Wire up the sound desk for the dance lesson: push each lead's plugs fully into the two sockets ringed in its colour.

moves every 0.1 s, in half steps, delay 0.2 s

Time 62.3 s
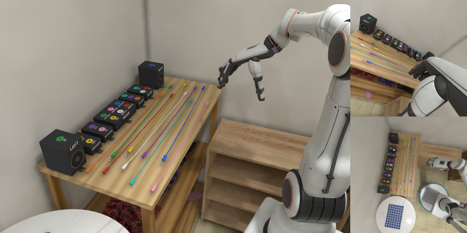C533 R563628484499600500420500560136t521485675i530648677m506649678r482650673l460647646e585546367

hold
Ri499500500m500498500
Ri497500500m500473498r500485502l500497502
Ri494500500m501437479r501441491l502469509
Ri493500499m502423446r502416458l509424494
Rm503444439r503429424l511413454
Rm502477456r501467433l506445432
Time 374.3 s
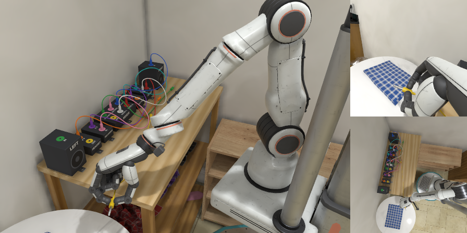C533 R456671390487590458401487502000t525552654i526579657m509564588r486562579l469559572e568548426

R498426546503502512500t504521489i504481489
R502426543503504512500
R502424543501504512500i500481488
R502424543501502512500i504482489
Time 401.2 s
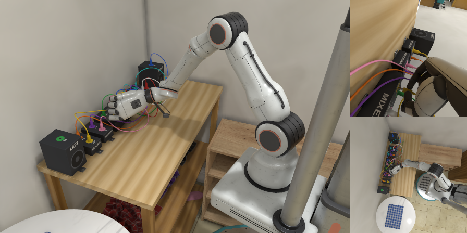C533 R430677523424540552444500417000t525552655i526578657m510564589r486561580l469560572e543569470

R502520500500500498500
R502524500r499500499
R504526499
R504528499
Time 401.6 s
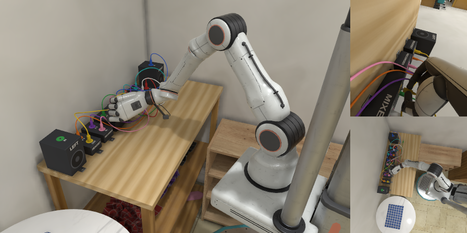C533 R430678523424539552444500417000t523552655i526579657m510564589r486561580l469560572e542570471

R504526499
R502524500
R501522498
hold
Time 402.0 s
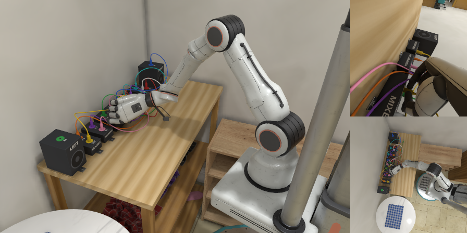C533 R430681523424539552444500417000t523552654i526579657m510564589r485561579l469560572e541571472

hold
R501510498
R501502498
R501498498
R501496498
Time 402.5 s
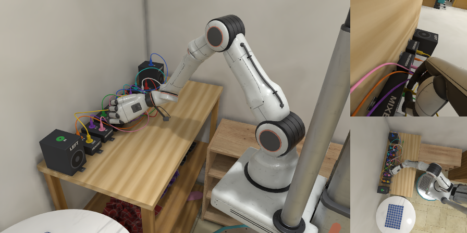C533 R430681523424540552444500417000t523552655i526579657m510564589r485561579l469560572e541571472

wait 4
R501496498
hold
hold
R503500497
R503504497
R503508497
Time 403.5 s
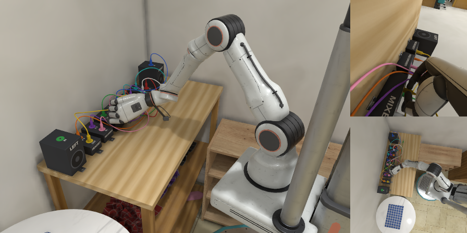C533 R430681523424540552444500417000t524552655i526578657m510564589r485561579l469560572e542571471

R503514497
R503518497
R503520497
R501520498
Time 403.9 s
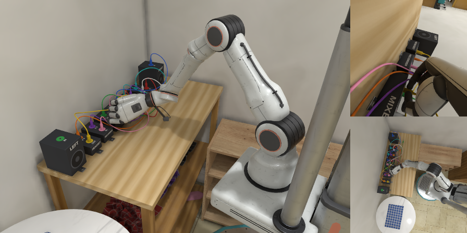C533 R430681523424539552444500417000t523552655i526578657m510564589r485561579l469560572e541571472

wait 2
R501510498
R501500498
R501498498
R501496498
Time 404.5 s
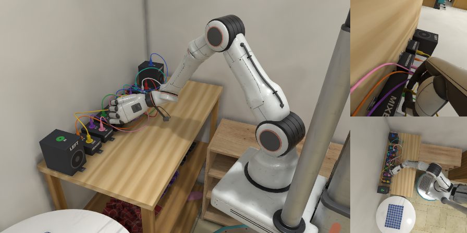C533 R430681523424540552444500417000t523552655i526578657m510564589r485561579l469560572e541571472

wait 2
R501498498t504525486i505476484m500500501r500500501l501499501
Rt502512493i502489492m499499507r500499502l501498505
Rt501496499i499506498m499497511r500497508l501497509
Rt501490501i499512499m500499509r500497512l501498507
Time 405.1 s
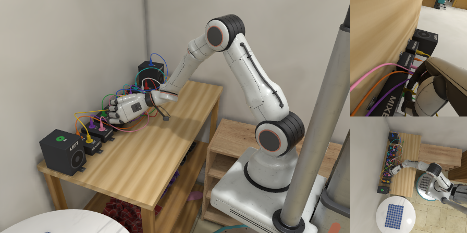C533 R430681523424540552444500417000t524552655i526578657m510564589r485561579l469559572e542571471

Rt500489501i498514500m500500505
Ri498512501m500500503r500499507l501500502
Rt500498500i499507501m500500503r500500503l500500502
Rm500500503l500500502
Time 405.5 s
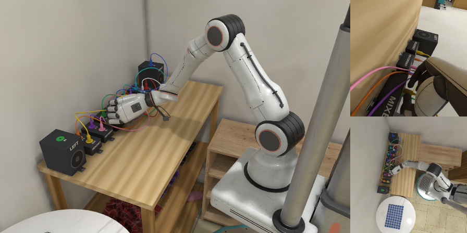C533 R430681522424540552444500417012t524542655i525590656m509562600r486558592l469556580e542571471

Ri500501501m500501504l500500502
Rt500501499l501500502
R513492495498500500500i500499500
R530478487496502499500i500498500l501499501
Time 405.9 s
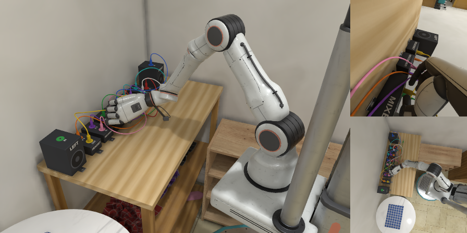C533 R430681522424540552444500417015t524542655i524595657m509562603r486558594l469556583e542571471

R552466484486506495500i500497500
R573460485474512487500i500497500
R590464491463522482500
R598468498456532477500
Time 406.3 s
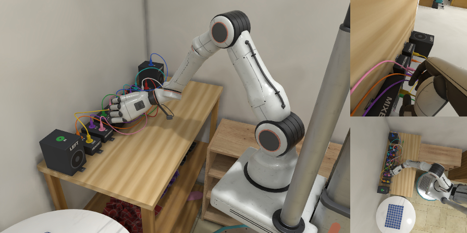C533 R436677520426544551442497419014t524542654i524593657m509562605r486558594l470555584e546566468

R591478512456540477500
R577488529460548479500i500499500
R554498547464554480500
R531504561471558482500
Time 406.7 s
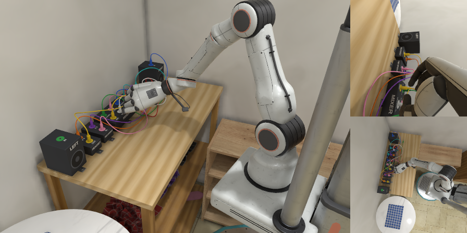C533 R457672520445568549425485436013t524543654i524592657m509562605r486558594l470555584e560555458

R517508572476562485500
R509510574481562488500
R509510574484564492500
R511510571484566493500
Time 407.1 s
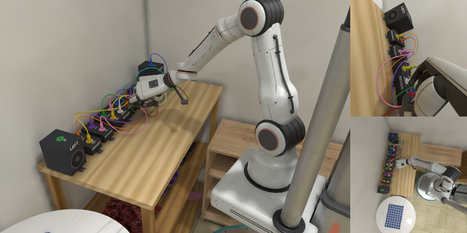C533 R466674533475584547404484476013t524542654i524591657m509562605r486558594l470555584e562554455

R514510567486564495500
R517506564489564496500
R521504563489564498500
R523500562492564502500
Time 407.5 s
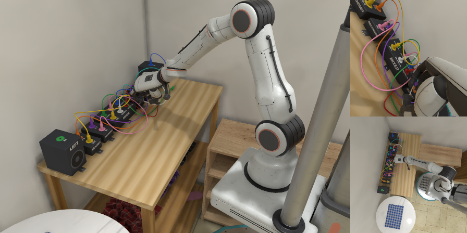C533 R469678547500591541404490524013t524542654i524591657m509562605r486558594l470555584e557556458

R523496562495566505500
R525498562496566507500
R524502560497564507500
R526504558500564508500
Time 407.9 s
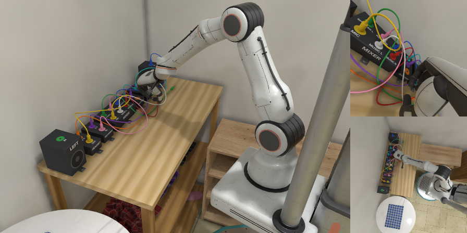C533 R475680559516595528426493567013t524542654i524591657m509562605r486558594l470555584e551560462

R527506555502564510500
R531508554505564511500
R537510551505564513500
R540510548507562511500
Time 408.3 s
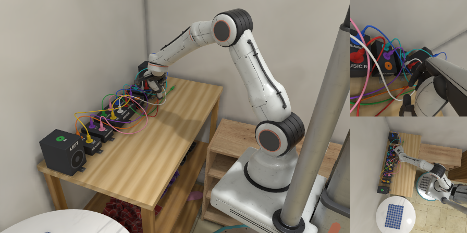C533 R481681571520597516466491593013t524542654i524591657m509562605r486558594l470555584e545567468

R544510547511562510500
R545512545513562511500
R545510543513562513500
R543510541515560513500
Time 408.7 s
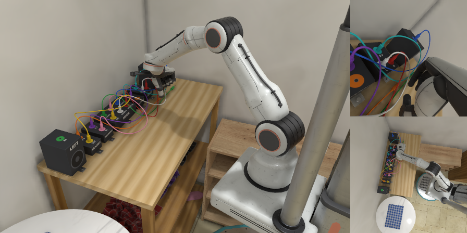C533 R488684581516598511512487598013t524542654i524591657m509562605r486558594l470555584e540574475

R535508543518558514500
R525508544519558520500
R516506543520556524500
R510506545520552524500
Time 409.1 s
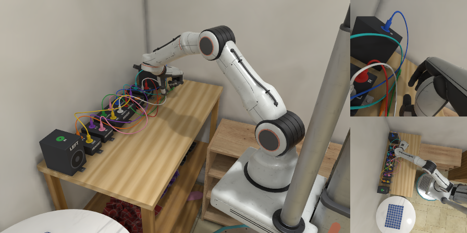C533 R496686591511598515556481581013t524542654i524591657m509562605r486558594l470555584e537583482

R506506542520548524500
R501506539520544524500
R500504535520536522500
R501506531517530521500
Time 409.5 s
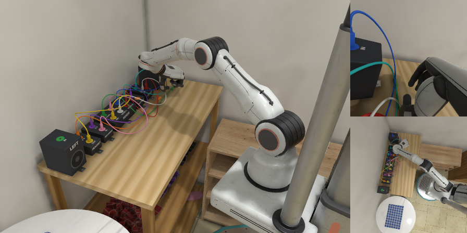C533 R498687601500596527585486550013t524542654i524591657m509562605r486558594l470555584e534595489

R502508524512524518500
R503510520509516512500
R503506512506510507500
R501502504
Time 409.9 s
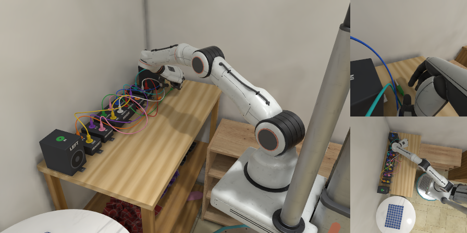C533 R497689609494592539596495527013t524542654i524591657m509562605r486558594l470555584e533605493

R500498500t500501501
hold
hold
hold
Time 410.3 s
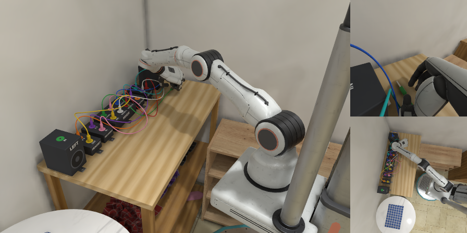C533 R497690611493591541598498522013t524542654i524591657m509562605r486558594l470555584e532608494

R504502509500502500500t500499500i500501500
R506506519500504502500
R509508522500504502500t501498499
R511508520
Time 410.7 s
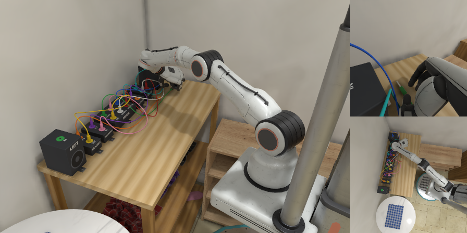C533 R497690612493591541598498522013t524543655i524591657m509562605r486558594l470555584e532609495

R507512513502502500500
R503518503
R500520498
R500516498t500501500
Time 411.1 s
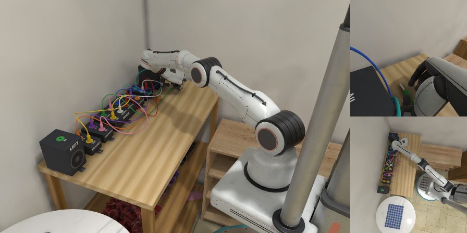C533 R499693616493591542598498519015t525541654i524592657m509562605r486558594l470555584e532617497

R501514498t499501500
R501510498
R501504498
hold
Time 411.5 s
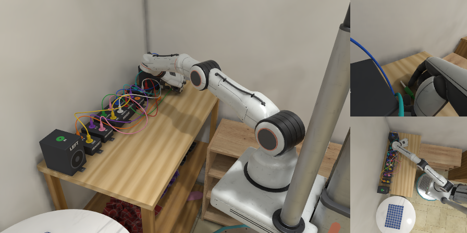C533 R499697616494590542598498519014t525542654i525592657m509562605r486558594l470555584e532620498

Rt500500501
hold
Ri500500499
hold
Rt499502501i500497500
Rt499504500i500496500
R501500498i500496500
Ri501495500
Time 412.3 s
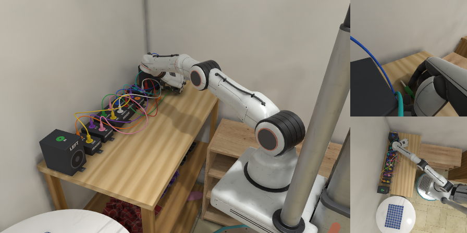C533 R499697616493590542598499519012t525543655i525591656m509562605r486558594l470555584e532619498

Rt500502500i501495500
Rt500502500i501495500
Rt500503500i500495500
Ri500495500
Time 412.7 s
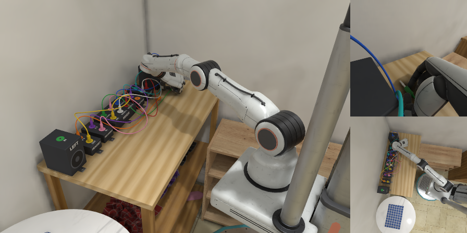C533 R499697616493590542598498519006t525546654i526585657m509562605r486558594l470555584e532619498

Rt500503500i500499500
Rt500506498i501493497m500500498r500500498l500500499
Rt501514494i503486492m500499495r500500496l501501496
Rt502520490i504480488r500500496
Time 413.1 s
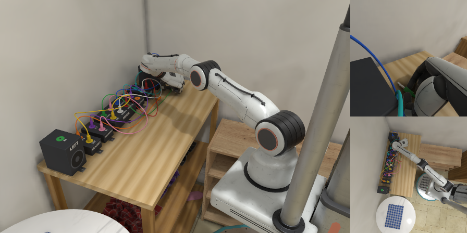C533 R499697616493590542598498519003t525548654i526582657m509562605r486558594l470555584e532619498

Rt502515494i503486493m500500495r500500496l501501496
Rt501510496i501490495m500500495r500500496l501501496
Rt501507498i500492497r500500496
Rt501510496i500490495m500500496r500501496l500501497
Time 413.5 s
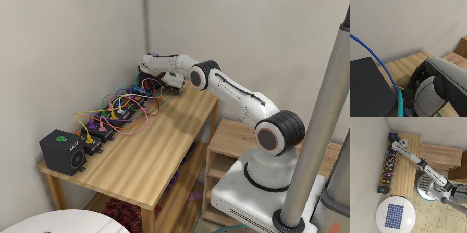C533 R499697616493590542598498519000t524551653i527579656m509562598r486557588l470557579e532620498

R501498498t502509497i502491496m500500496r500501496l500501497
R503496497t502513495i503487494m500500496r500501496l500501497
R511484495t502515493i503485492m500501496r500501496l500501497
R519472492499502502500t501511495i501489494m500501496r500501496l500501497
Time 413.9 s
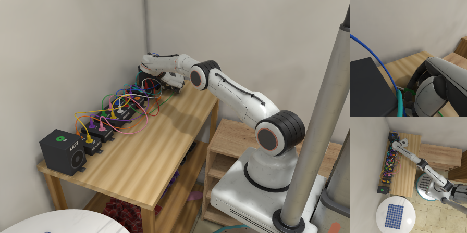C533 R499697616493591542598498519000t524551654i527578656m509562593r486558583l470558575e532619497

R527468483497506505500t502510496i501489495m500501497l500501498
R535474475495508505500t502510496i502490495m500502498r499502498
R547478462492512508500
R554480450489518513500t502512495i502489494m500501500r499502499
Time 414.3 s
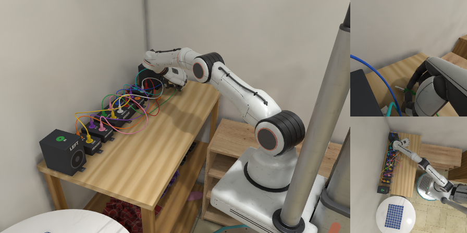C533 R503693614493591541599501517000t524551654i526578657m509563589r486559580l469559572e534611497

R560482439488524517500t502514494i502487493
R560484431486528518500t503516492i503485491
R562484422484532518500t503518491i503483490
R562486414482534521500t503520490i503481488
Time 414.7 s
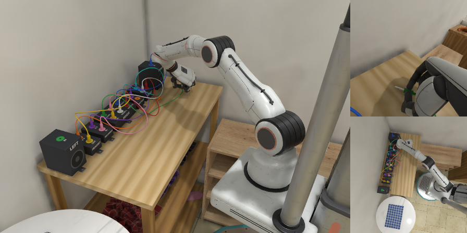C533 R515689603488593536599512502000t524551654i526578657m509564589r485561579l469559572e541594493

R561490408481534523500t503521489i501480487
R555492403481536523500
R551492402481538525500
R545494401484538526500
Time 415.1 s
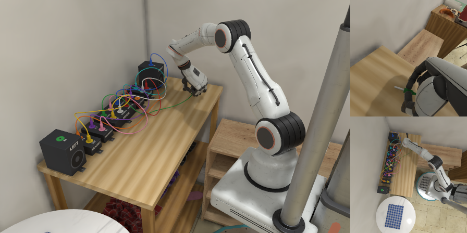C533 R527687584481594529593527476000t523552654i527578657m509564589r485561579l469559572e551578487

R538496399484540526500
R529496397486540526500
R521494398487540524500
R517494395487540522500
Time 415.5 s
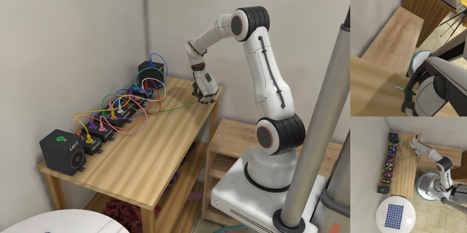C533 R536686562471592527575539447000t523552654i526578657m509564589r485561579l469559572e562565478

R509494391487540522500
R501496389488542519500
R494496384488544517500
R487494382485546516500
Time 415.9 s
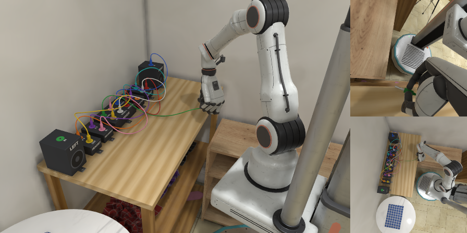C533 R538686540465588531548545425000t523552654i526578657m509564589r485561579l469559572e570556465

R478492380481548515500
R468492382480546513500
R459494386478542511500
R452494390474536512500
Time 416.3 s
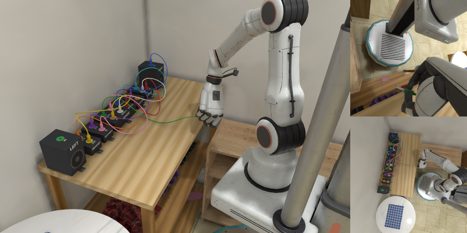C533 R535685515467588534514541410000t523552654i526578657m509564589r485561579l469559572e576549449

R451494405474528512500
R452496419476522512500
R455496432478516511500
R461496447482510510500
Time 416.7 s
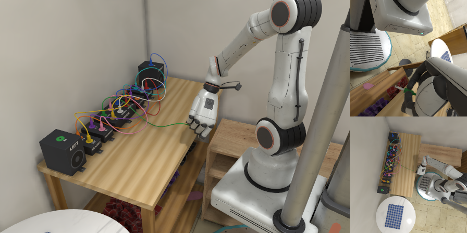C533 R526684492469591528487526404000t523552654i526578657m509564589r485561579l469559572e579547438

R476496469488504509500
hold
R498498500t504519490i504482489
Rt503514493i503486492m500500499r500501499l500501499
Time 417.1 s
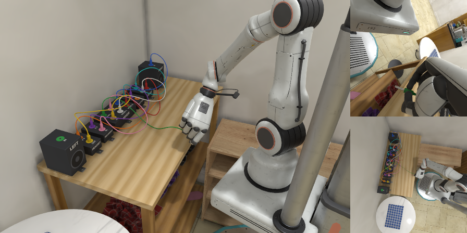C533 R519683482466592522480515403000t523552654i526578657m509564589r485561579l469559572e579547436

Rt502510496i502490495r500501498
Rt502509496i502491495r500501499
R499500502l501499501
Rm500500501r500500501
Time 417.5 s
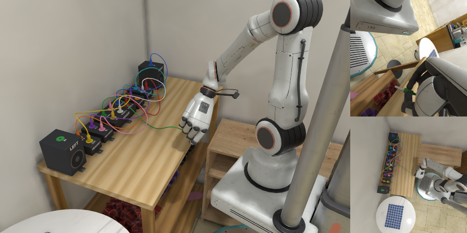C533 R519683482466592521480514403000t524551655i526578657m509564588r486562578l468560571e579547437

hold
R500500500
hold
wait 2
R480496476493504506500
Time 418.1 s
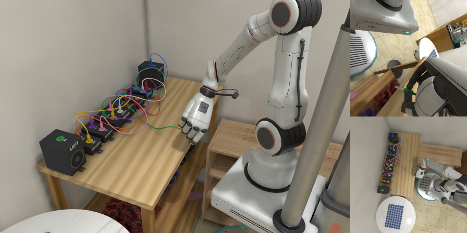C533 R519684483466592521480514403000t524551655i526578657m509564589r486561579l469559572e579547437

R458492452486506511500
R439490442484506518500t502511495i501490494
R423486442485506524500t502513494i502488493
R406480448488506527500t503515493i503486492
